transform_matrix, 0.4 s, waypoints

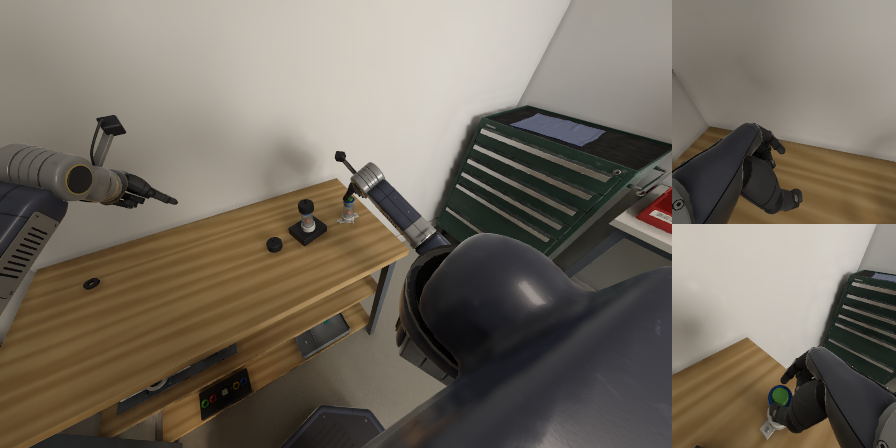R 557 -518 121, 51 12 -85, 23 -97 0, 19, tips 15 23 124, 15 70 126, 6 44 65, -10 42 57, -22 41 52. L 700 -23 276, 16 -55 -82, -95 -32 3, 37, tips 15 -11 125, 15 -82 125, 7 -43 74, -10 -40 66, -21 -39 59. Base. Head -41 44. Camera 96 -55 605, 54 -47 -70, -65 -76 0
right matrix: 0.826 0.231 0.514 0.557 0.197 -0.973 0.120 -0.518 0.528 0.003 -0.849 0.121; gripper: 0.019; thumb: 0.015 0.023 0.124; index: 0.015 0.070 0.126; middle: 0.006 0.044 0.065; ring: -0.010 0.042 0.057; little: -0.022 0.041 0.052
left matrix: 0.279 -0.947 0.160 0.700 -0.773 -0.320 -0.548 -0.023 0.570 0.029 -0.821 0.276; gripper: 0.037; thumb: 0.015 -0.011 0.125; index: 0.015 -0.082 0.125; middle: 0.007 -0.043 0.074; ring: -0.010 -0.040 0.066; little: -0.021 -0.039 0.059
base: 0.000 0.000 0.000
head: -0.713 0.767

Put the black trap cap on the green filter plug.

right matrix: 0.710 0.573 0.410 0.570 0.551 -0.814 0.183 -0.455 0.438 0.096 -0.894 0.184; gripper: 0.042; thumb: 0.015 0.007 0.124; index: 0.015 0.086 0.126; middle: 0.006 0.044 0.074; ring: -0.010 0.041 0.063; little: -0.022 0.040 0.058
left ring: -0.010 -0.041 0.065
